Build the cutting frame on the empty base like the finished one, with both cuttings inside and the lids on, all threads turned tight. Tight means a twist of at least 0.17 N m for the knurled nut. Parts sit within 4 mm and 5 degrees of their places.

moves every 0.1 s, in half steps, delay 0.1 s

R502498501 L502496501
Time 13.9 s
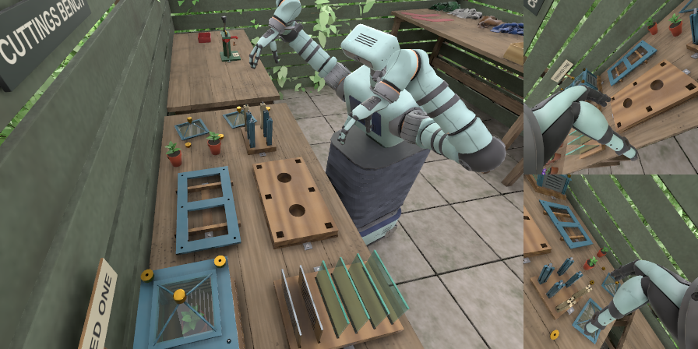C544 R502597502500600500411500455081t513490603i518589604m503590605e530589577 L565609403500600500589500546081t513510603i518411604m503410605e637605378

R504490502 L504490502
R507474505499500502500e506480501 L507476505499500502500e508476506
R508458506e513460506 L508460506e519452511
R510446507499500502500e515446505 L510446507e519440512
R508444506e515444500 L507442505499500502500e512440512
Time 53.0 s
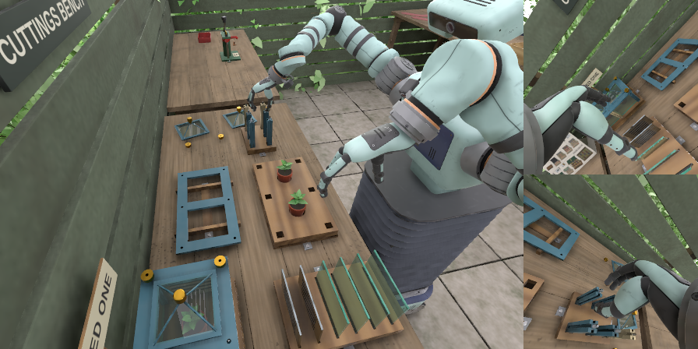C544 R496621462500600500400500508034t513516605i520562605m505563605e566567519 L536578325500600500598500520081t513510603i518411604m503410605e611566286

R467520521500464500500
R478528515500468500500
R490526509499478502500
R498520504499488502500
R503508499500494500500
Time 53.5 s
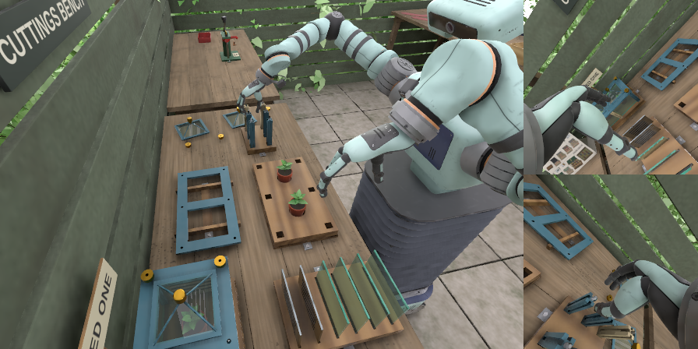C544 R488627466500600500402500481034t513516605i520562605m505563605e566571521 L536578325500600500598500520081t513510603i518411604m503410605e611566287

hold
R503498499
hold
hold
hold
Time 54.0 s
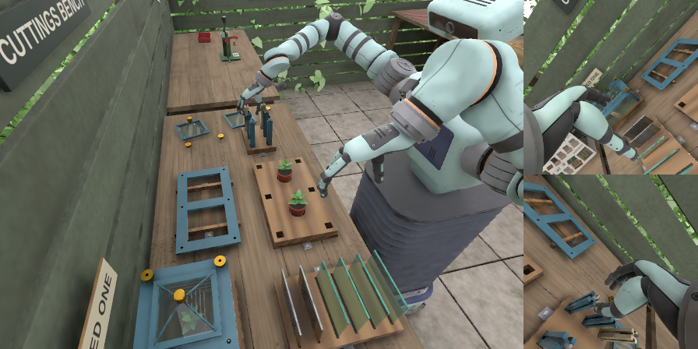C544 R488628466500600500402500479034t513516605i520562605m505563605e565571521 L536578325500600500598500520081t513510603i518411604m503410605e611566286

R503510497
R504524495
R503534497502500501500
R503538499t500503500i500498500m500498500
R502538501i500499500m500499500
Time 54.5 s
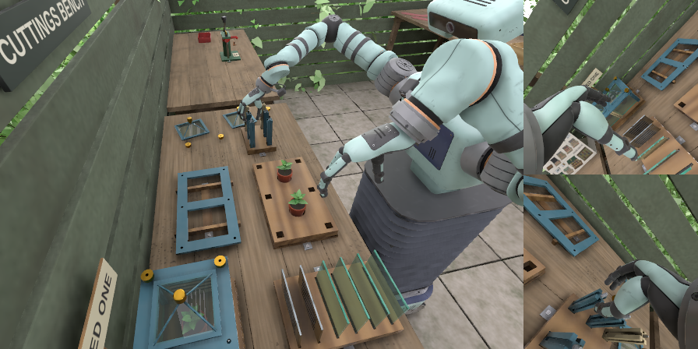C544 R489636465500600500402500479033t513516605i520562605m505562605e564573520 L536578325500600500598500520081t513510603i518411604m503410605e611566287

R502536501t501508499i500497500m500497500
R502530501t500501500i500500501m500499500
R503522499t500505499i500498500m500498500
R503510499t499499500
Rt500503500i500497500
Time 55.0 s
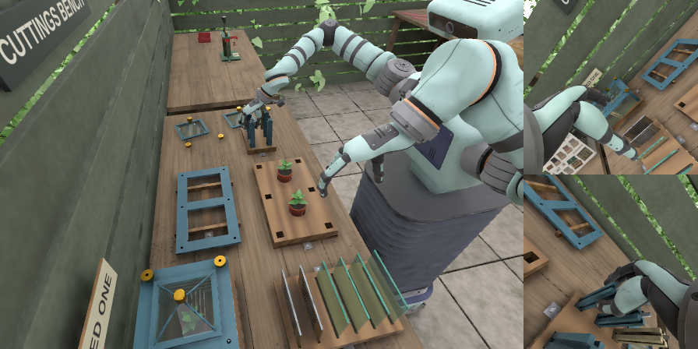C544 R489644465500600500402500479025t513522604i520559605m505559605e562576520 L536578325500600500598500520081t513510603i518411604m503410605e611566287

Rt500498500i500499500
Rt500501500i500498500m500498500
Rt500503501i500495500m500496501
Rt500503500i500495500
Rt500504500i500495500m500495500
Rt500501500i500499500m500499500
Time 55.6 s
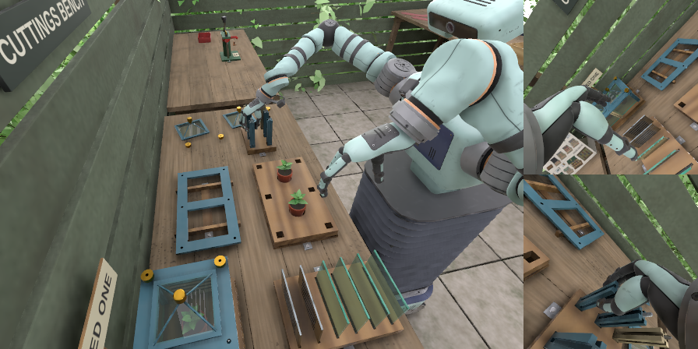C544 R489644465500600500402500479019t513524605i520554606m505556606e562576520 L536578325500600500598500520081t513510603i518411604m503410605e611566287

Rt500506499i500497499m500498499
Rt501511497i499495498m500496498
Rt501514496i499494498m500494498
Ri499494498m500495498
Rt501513496i499493498m499494498
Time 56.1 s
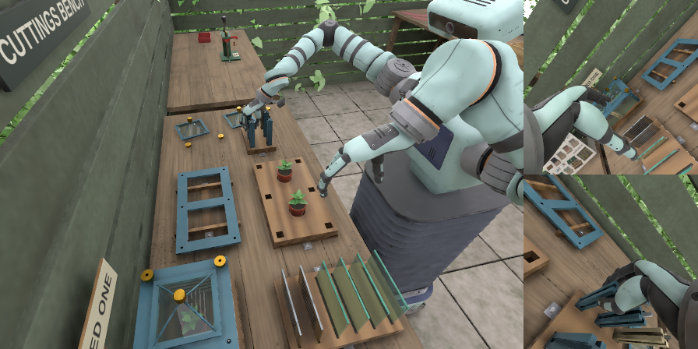C544 R489644465500600500402500479015t513526604i520553605m506554605e562576520 L536578325500600500598500520081t513510603i518411604m503410605e611566286

hold
Rt502513496
hold
hold
hold
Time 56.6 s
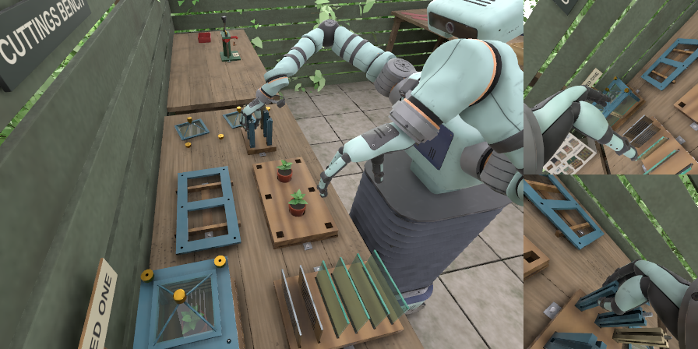C544 R489644465500600500402500479015t513526604i520553605m505553605e562576520 L536578325500600500598500520081t513510603i518411604m503410605e611566287

hold
R503494499
hold
hold
hold
R504474500
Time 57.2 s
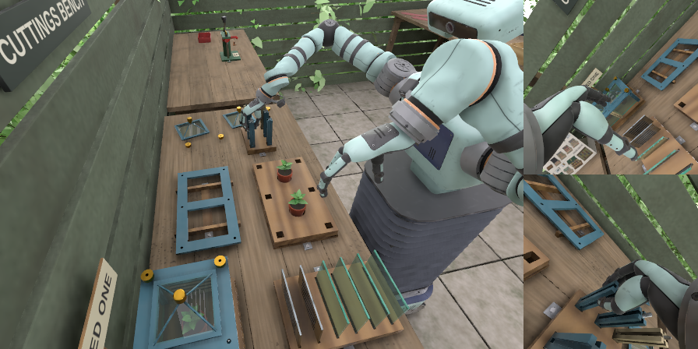C544 R489644465500600500402500479015t513526604i520553605m505553605e562576520 L536578325500600500598500520081t513510603i518411604m503410605e611566287

R503452497
R506440487
R508440471
R515456441e481476472
R520474413
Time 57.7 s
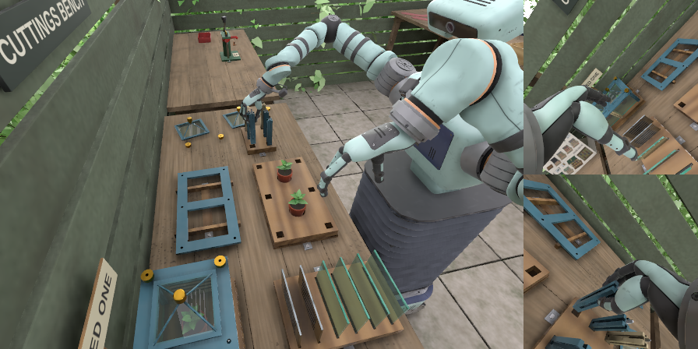C544 R490631458500600500402500479015t513526604i520553605m505553605e562571517 L536578325500600500598500520081t513510603i518411604m503410605e611566287

R524484399
R525490397
R526490396
R525490397
R525490397
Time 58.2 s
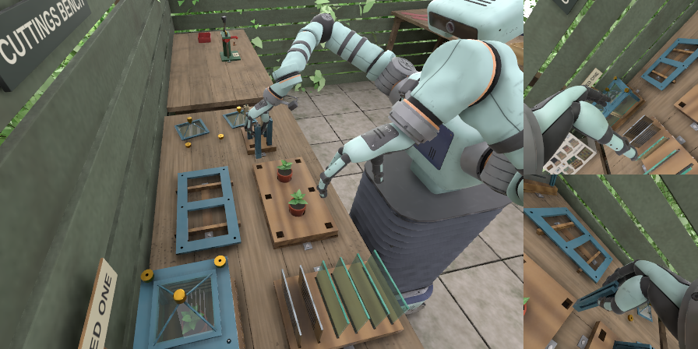C544 R496629429500600501402500479015t513526604i520553605m505553605e550567501 L536578325500600500598500520081t513510603i518411604m503410605e611566287

R525490397
R525490397
R525492397
R524490399
R524490399
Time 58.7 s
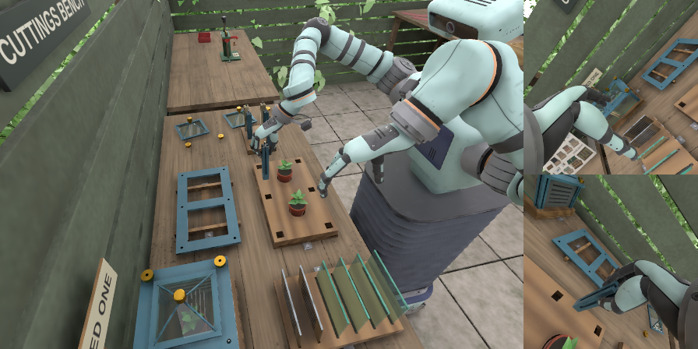C544 R503627400500600501402500479015t513526604i520553605m505553605e543565476 L536578325500600500598500520081t513510603i518411604m503410605e611566286

R524490399497500501500
R524490399
R526490400t500513496i499492498
R525492402
R522496409
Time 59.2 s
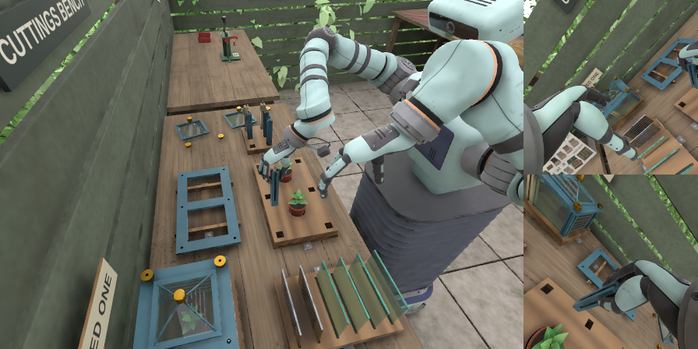C544 R509625371500600500402500479015t512526604i520553605m505554605e544565449 L536578325500600500598500520081t513510603i518411604m503410605e611566287

R518502423
R513516445
R507528468
R503528488
R503520499
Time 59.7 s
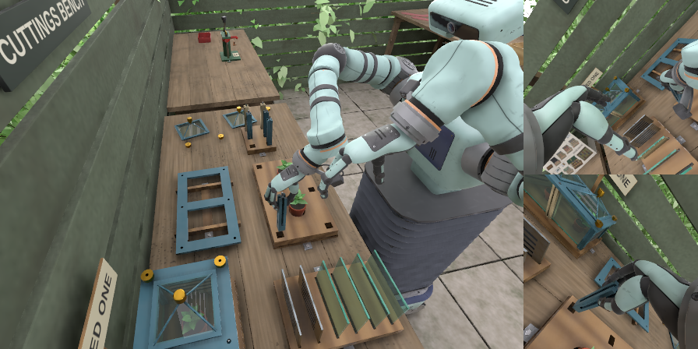C544 R512631357500600500402500479015t512526604i520553605m505554605e546571435 L536578325500600500598500520081t513510603i518411604m503410605e611566287

R503508503
hold
hold
R501496503
hold
R502500505
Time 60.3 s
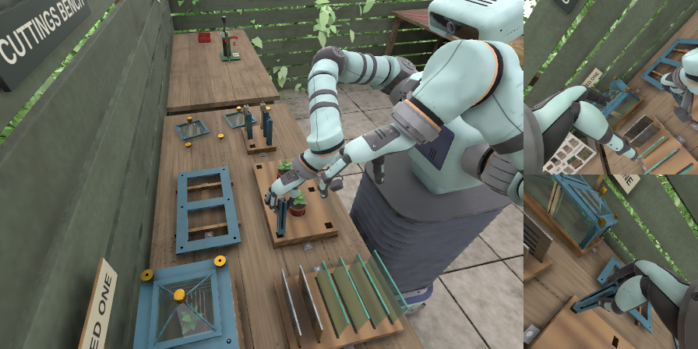C544 R512633357500600500402500479015t512526604i520553605m505554605e546572435 L536578325500600500598500520081t513510603i518411604m503410605e611566287

R502508505499502502500
R502514505498502504500t502513496
R503516503
R503518503
R503516503
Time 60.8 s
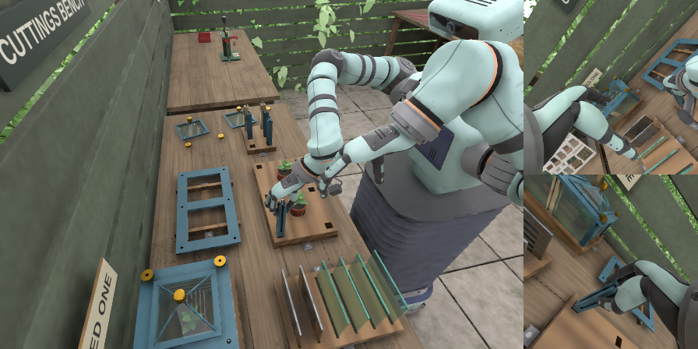C544 R512638358498600499402498480015t512526604i520553605m505554605e545574435 L536578325500600500598500520081t513510603i518411604m503410605e611566287

R503510503
R501504503
hold
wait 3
R503496503
R502496505
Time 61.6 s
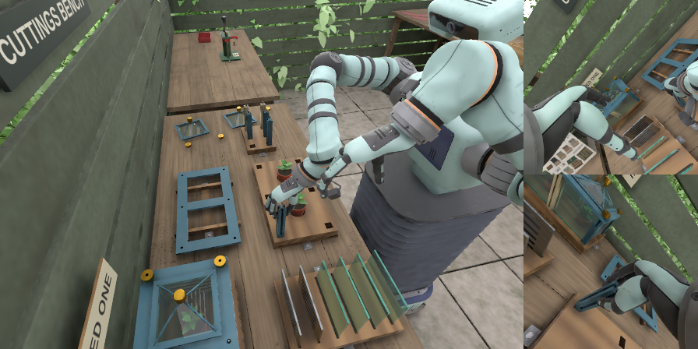C544 R512640358498600499402498480015t512526604i520553605m505554605e545575435 L536578325500600500598500520081t513510603i518411604m503410605e611566287

hold
hold
hold
R503506503
R503516503
R501514503
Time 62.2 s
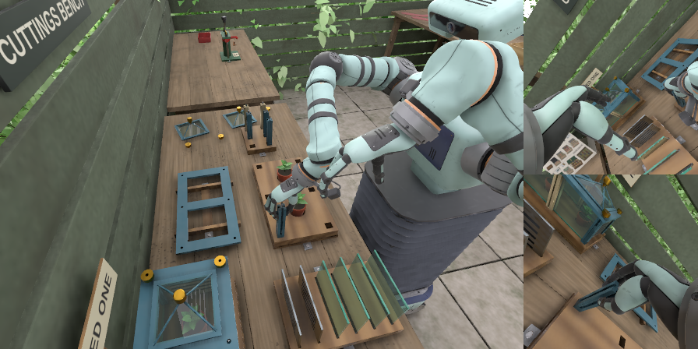C544 R512641358498600499402498480015t512526604i520553605m505554605e545576435 L536578325500600500598500520081t513510603i518411604m503410605e611566287

R501508503t502510497i499494498m500496498
Rt501503499i500498499m500499499
Rt500499500i500501500m500501500
R501492503t500499500i500501500m500501500
R501486503t500499500i500502500m500502500
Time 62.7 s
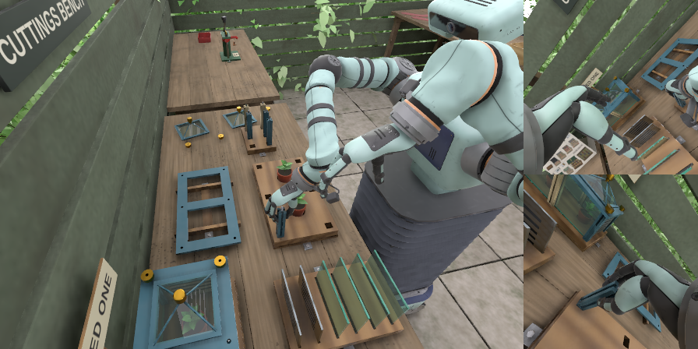C544 R512643358498600499402498480018t513524604i520554605m505555605e545577435 L536578325500600500598500520081t513510603i518411604m503410605e611566287

R504466502t500498500i500502500m500503500
R503444503i500502500
R502424510t500493500i500507500m500507500
R501416522m500505500
R499436556
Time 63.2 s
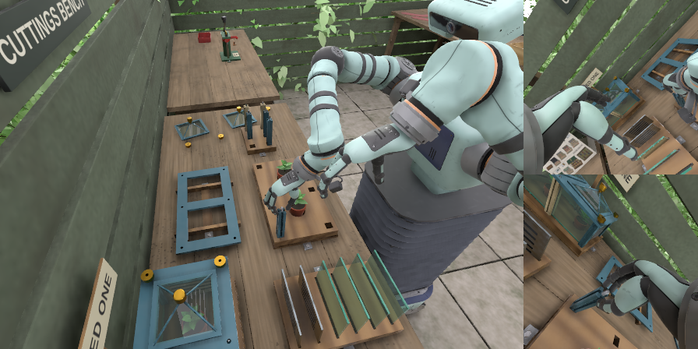C544 R512630359498600499402498480027t512520604i520559605m505560605e546567438 L536578325500600500598500520081t513510603i518411604m503410605e611566287

R496464590
R494482609
R495492613501500498500
R495496611e494496600
R495496611e499502602
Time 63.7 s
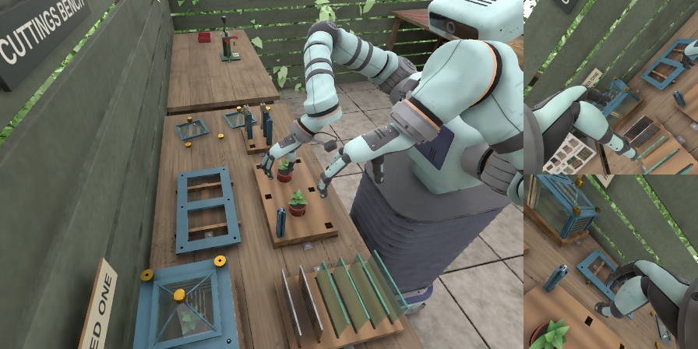C544 R510622384498600499402498480033t512517604i520562605m505562605e544560465 L536578325500600500598500520081t513510603i518411604m503410605e611566287

R495496611503500499500
R495496611
R495496613
R495496613
R495498611
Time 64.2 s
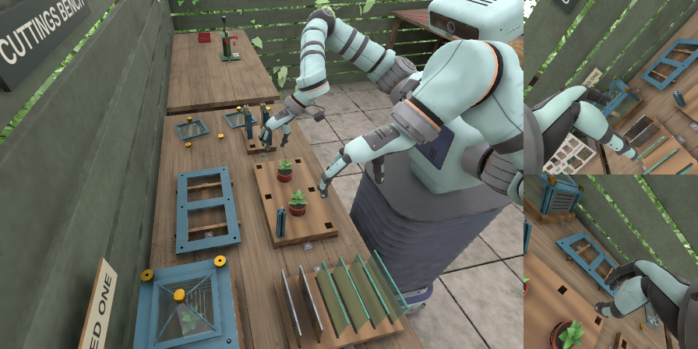C544 R509622415498600499402498480033t512517604i520562605m505562605e550561494 L536578325500600500598500520081t513510603i518411604m503410605e611566286

R495496611
R494494609501500498500
R494494609
R496496609503500499500
R497496608
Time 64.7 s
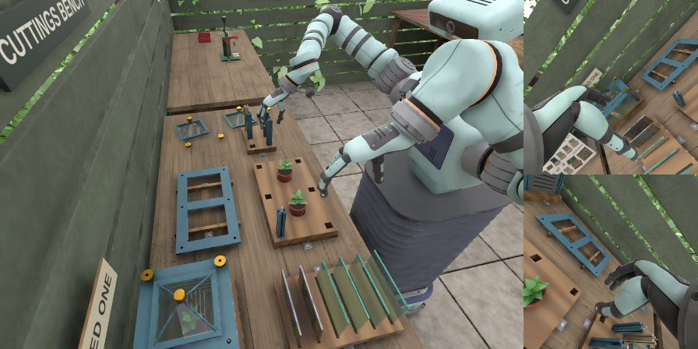C544 R507621445499600499402499479033t512517604i520562605m505562605e566566519 L536578325500600500598500520081t513510603i518411604m503410605e611566286

R496498599
R495504587
R498516565501500498500
R500528541
R500528520
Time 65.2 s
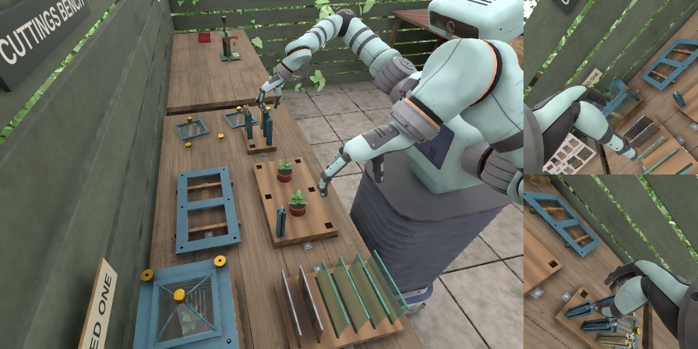C544 R506624468500600500402500479033t512517604i520562605m505562605e578571529 L536578325500600500598500520081t513510603i518411604m503410605e611566286

R502520505
R503510499
hold
hold
hold
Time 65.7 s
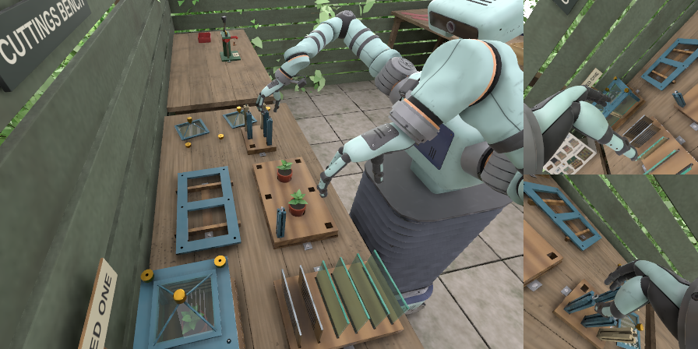C544 R506628470500600500402500479033t512517604i520562605m505562605e578571529 L536578325500600500598500520081t513510603i518411604m503410605e611566287

hold
hold
R501498498
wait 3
R503510497
R507524494
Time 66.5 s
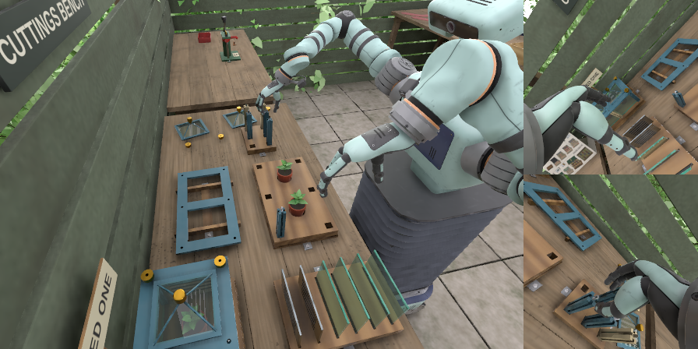C544 R505629469500600500402500479033t512517604i520562605m505562605e577572529 L536578325500600500598500520081t513510603i518411604m503410605e611566287

R506534496500498500500
R503538499t500503500i500497500m501497500
R502538501i500498500m500499500
R503536499t501508499i499496499m500497499
R503530499t500501500i500499500m500499500
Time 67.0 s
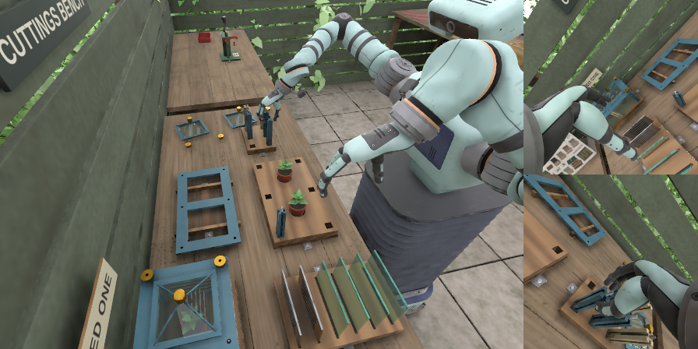C544 R506639469500600500402500478029t513519604i520560605m505560605e575574529 L536578325500600500598500520081t513510603i518411604m503410605e611566287

R502522501t500505499i500497499m500497499e490500493
R502510501t500498500i500499500m500499500
Rt500503500m500499500
R503496499t500498501i500501501m500500501
Rt500503501i500497501m500496501
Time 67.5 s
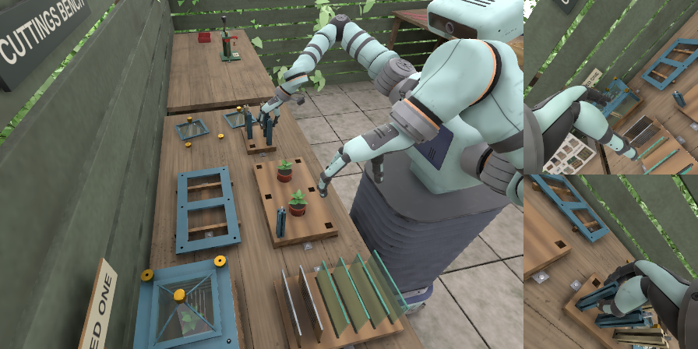C544 R506644469500600500402500478023t513522604i520558605m505558605e574574528 L536578325500600500598500520081t513510603i518411604m503410605e610566287

Rt500504500i500496500
Rt500505500i500494500m500495500
Rt500502500i500498500m500499500
Rt500506498i500497499m500497498
Rt501512496i499495498m500495498
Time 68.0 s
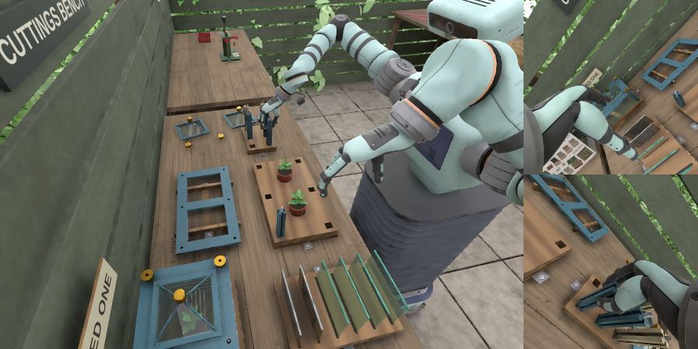C544 R506644469500600500402500478017t513525605i520554605m505554605e574574528 L536578325500600500598500520081t513510603i518411604m503410605e610566287

Rt501514496i499494498m500494498
hold
Ri499493498m500494498
Rt501512496
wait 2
R502474501
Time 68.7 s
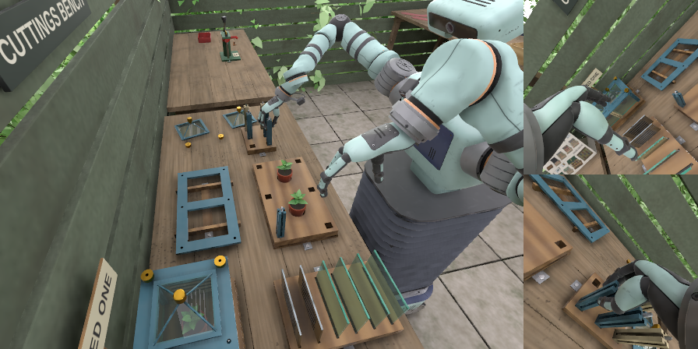C544 R506644469500600500402500478015t513526604i520554605m506554605e574574528 L536578325500600500598500520081t513510603i518411604m503410605e610566287

R503450499
R503438497
R505430493
R511418479
R519412462
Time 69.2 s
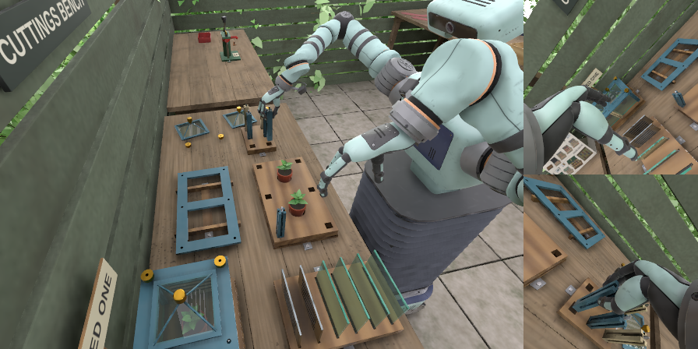C544 R506629467500600500402500478015t513526604i520554605m506554605e577571529 L536578325500600500598500520081t513510603i518411604m503410605e611566287

R525420443
R532436427
R537454414e462464457
R540468408e458460447
R543478405
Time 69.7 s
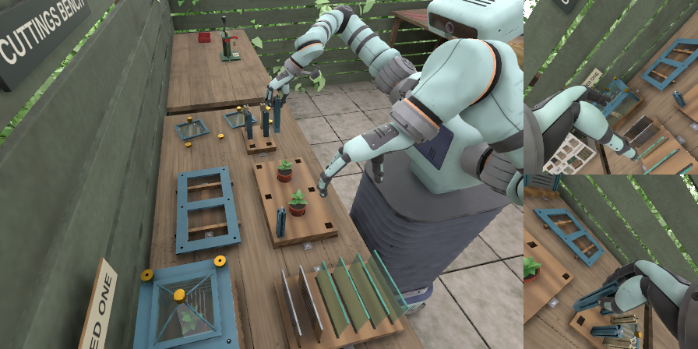C544 R514612448500600500402500478015t513526604i520554605m506554605e569562519 L536578325500600500598500520081t513510603i518411604m503410605e610566287

R543486405
R541492405
R541496405
R541496405
R543494405
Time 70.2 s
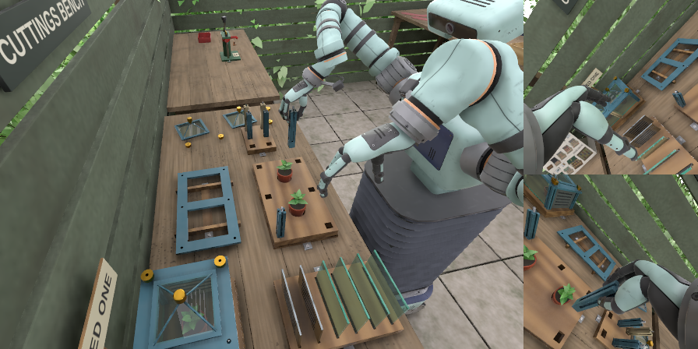C544 R525610422500600501402500478015t513527604i520554605m506554605e557554498 L536578325500600500598500520081t513510603i518411604m503410605e610566287

R542496407
R541496406
R541496405
R542500407
R542506409
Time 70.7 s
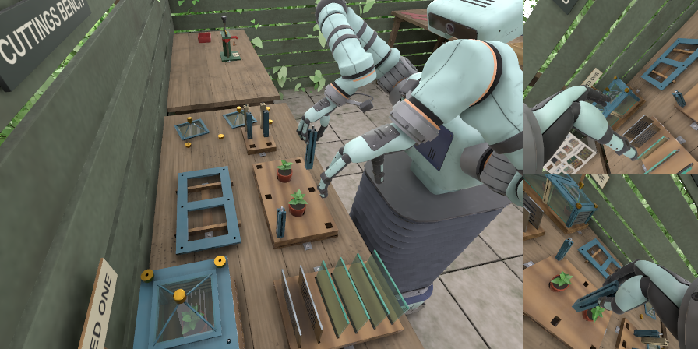C544 R536610395500600501402500478015t513527604i520554605m506554605e551549469 L536578325500600500598500520081t513510603i518411604m503410605e610566287

R542512409
R540526413
R534540421
R526552439
R518560458
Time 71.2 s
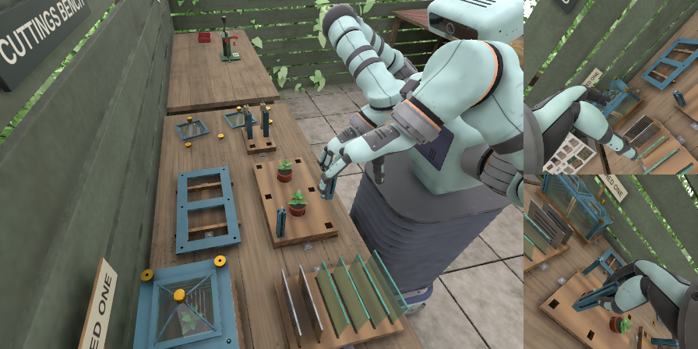C544 R547618370500600501402500478015t513527604i520554605m506554605e553553443 L536578325500600500598500520081t513510603i518411604m503410605e610566287

R511558479
R505548493
R503534499
R504522502
R503510503
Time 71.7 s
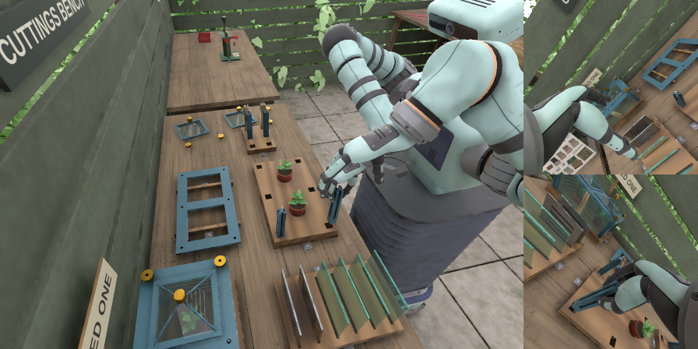C544 R549632365500600500402500478015t513527604i520554605m506554605e551559436 L536578325500600500598500520081t513510603i518411604m503410605e610566287

hold
R501496503500502500500
hold
hold
R500502504501496503500
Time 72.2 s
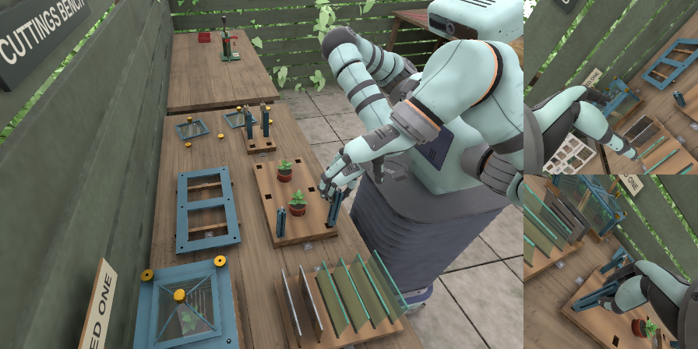C544 R549633365500600500402500479015t513527604i520554605m506554605e551560436 L536578325500600500598500520081t513510603i518411604m503410605e610566287

R499508506502494505500
R502514505
R503516503
R501518503
R501516503
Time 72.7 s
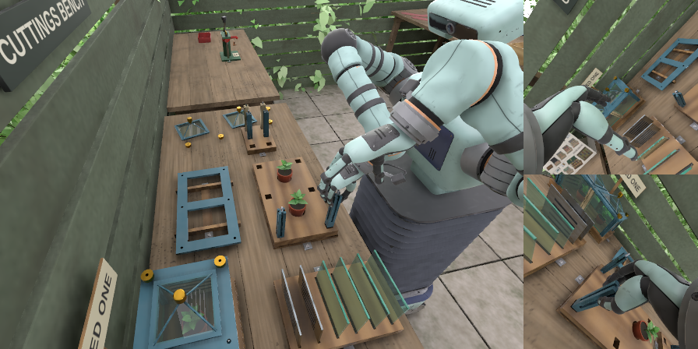C544 R549637366498600501403498477015t513527604i520554605m506554605e551562435 L536578325500600500598500520081t513510603i518411604m503410605e610566287

R502508501
hold
hold
hold
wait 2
R502496505
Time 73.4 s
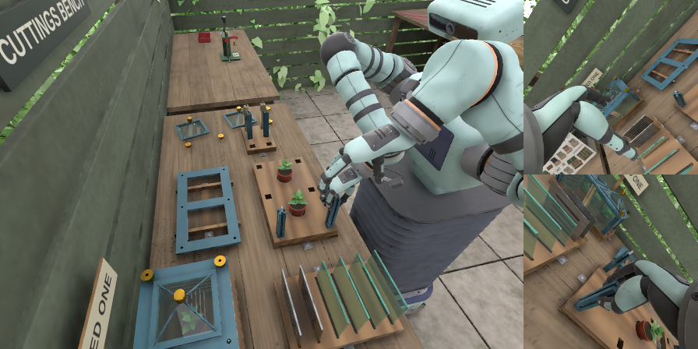C544 R549640365498600501403498477015t513527604i520554605m506554605e551563434 L536578325500600500598500520081t513510603i518411604m503410605e610566287

hold
hold
R501496503
Rt502512496m499493497
R501498503
R501506503
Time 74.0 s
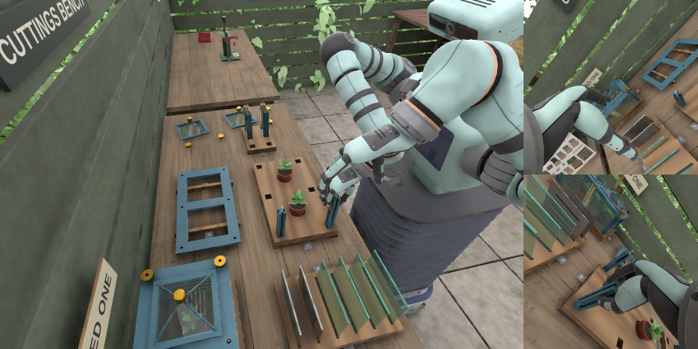C544 R548640366498600501403498477015t513526604i520554605m505554605e550563434 L536578325500600500598500520081t513510603i518411604m503410605e610566287

R503514503
R503516503
R501512503t501509497i500495498m500496498
Rt500503499i500498499m500498499
R501496503t500499500i500501500m500501500
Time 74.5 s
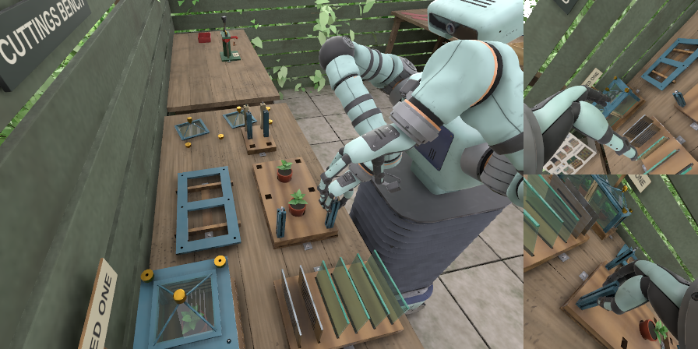C544 R548643366498600502403498477016t513526604i520554605m505554605e550565433 L536578325500600500598500520081t513510603i518411604m503410605e610566287

R501492503t500499500i500502500m500501500
R504486502t500499500i500502500m500502500
R504468502t500498500i500503500m500503500
R501446503
R499426508500508500500t500493500i500506500m500506500
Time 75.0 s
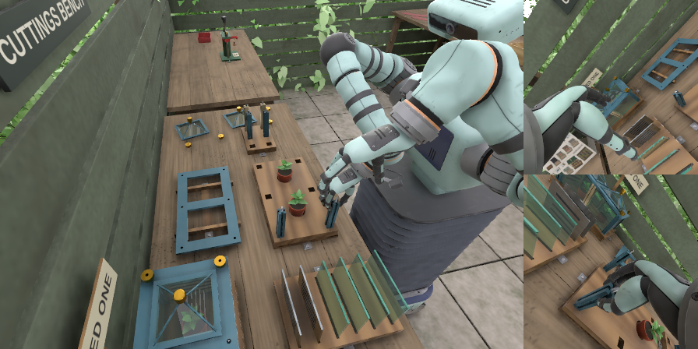C544 R548637366498600501403498477022t513523604i520558605m505557605e551561435 L536578325500600500598500520081t513510603i518411604m503410605e610566287

R495418517500518500500
R477436547500526500500m500504500
R461462575500532500500t500497500
R452480590500534500500e484488567
R450492596501534498500
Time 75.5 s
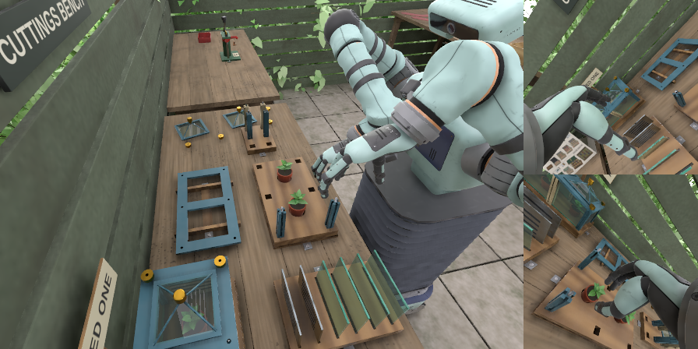C544 R541623380498600501400498501033t513517604i520563605m505562605e552551448 L536578325500600500598500520081t513510603i518411604m503410605e610566287

R450498596501536498500
R452496597500536500500
R452496595500534500500
R450496596502534501500
R450498596502536501500
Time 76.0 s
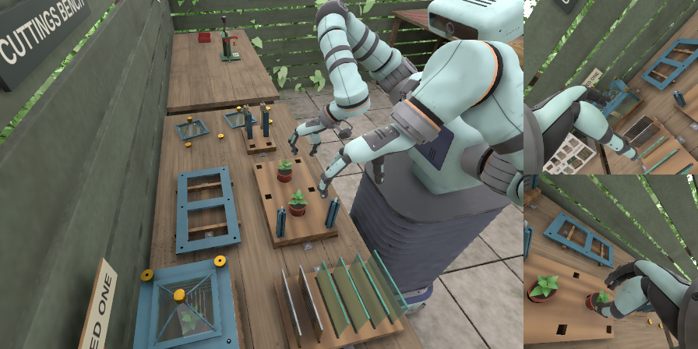C544 R527622406500600501406499534034t513516604i520563605m505562605e550550467 L536578325500600500598500520081t513510603i518411604m503410605e611566286

R450498596500536500500
R450496596500534500500
R450496596502534501500
R452496597502536501500
R452496595500536500500
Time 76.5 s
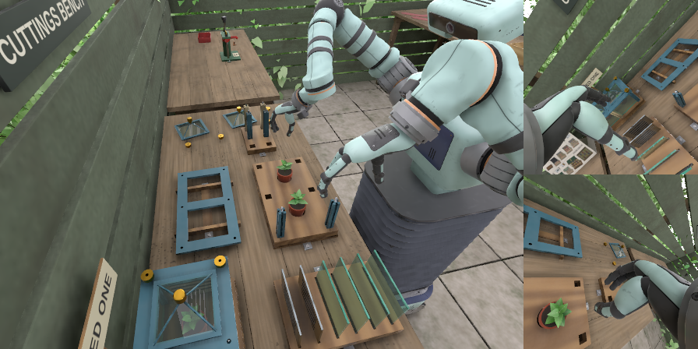C544 R513622432501600500423500563034t513516604i520563605m505562605e552552484 L536578325500600500598500520081t513510603i518411604m503410605e611566286

R450496594499534502500
R450496594501534503500
R452496595502534501500
R450496594502534501500
R451494592502534501500
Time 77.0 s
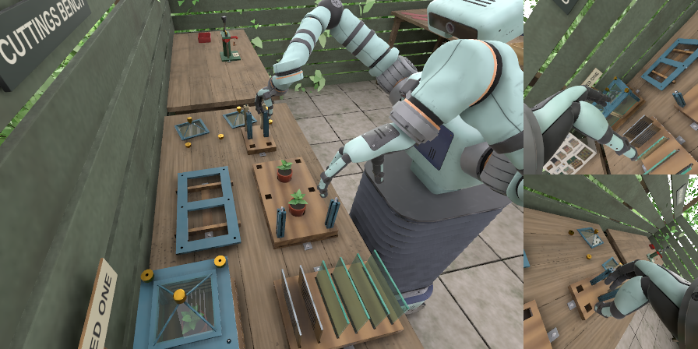C544 R498621458501600500447500585034t513516604i520563605m505562605e554555495 L536578325500600500598500520081t513510603i518411604m503410605e611566287

R454496591502534501500
R456500586499532502500
R461504575499528502500
R472516553502522501500
R483530534502518501500
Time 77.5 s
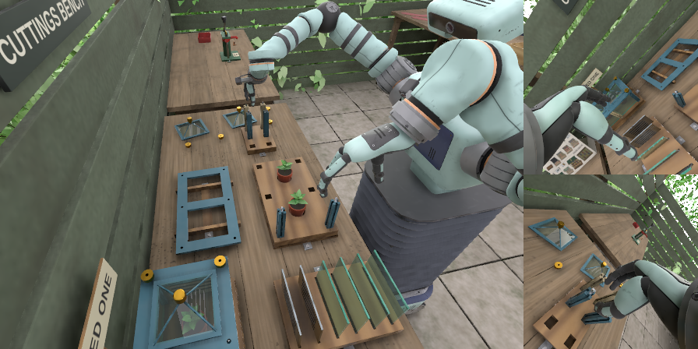C544 R487623479501600499473501596034t513516604i520563605m505562605e553559498 L536578325500600500598500520081t513510603i518411604m503410605e611566286

R493528517501512503500
R500520504501506503500
R502510501
hold
hold
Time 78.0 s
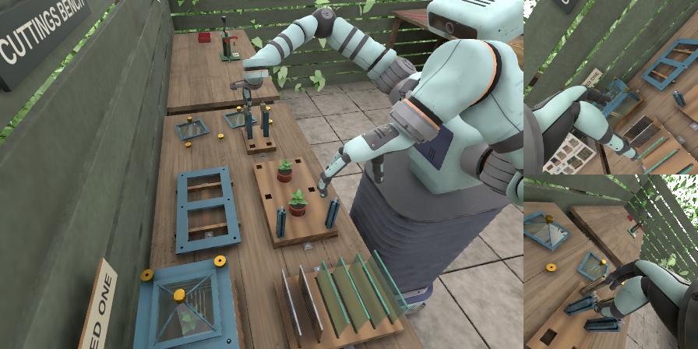C544 R486628481500600500479500598034t513516604i520563605m505562605e551562498 L536578325500600500598500520081t513510603i518411604m503410605e611566286

hold
hold
hold
R503496499
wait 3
R503512497
R503526493
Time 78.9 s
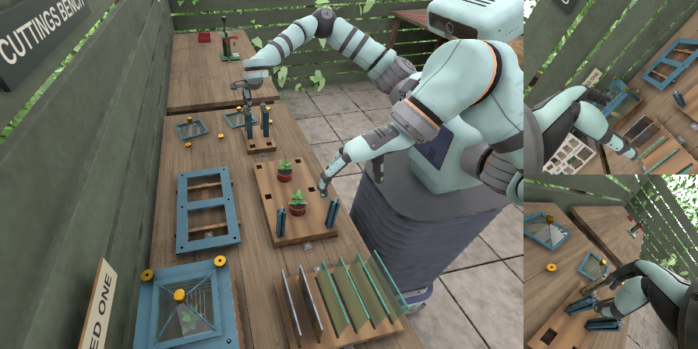C544 R486630481500600500479500598034t513516604i520563605m505562605e551562497 L536578325500600500598500520081t513510603i518411604m503410605e611566287

R502534494
R501538498t500503500i500498500m500497500
R502538501500500500500t500502500i499500500m500499500
R502536501t500507499i499498500m500497499
R502530501t500502500i500497500m500498500
